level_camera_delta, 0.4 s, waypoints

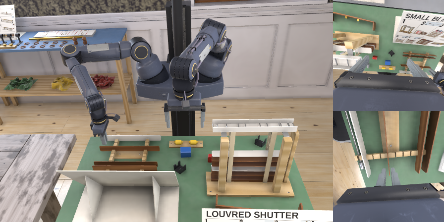R -366 937 1066, 0 100 0, -7 0 -100, 14. L 22 661 821, 0 100 0, -100 0 7, 110. Base. Camera 1019, -4 59 81, 100 7 0

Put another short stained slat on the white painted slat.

R500543499500500500500 L500500500500500500500 B500500500
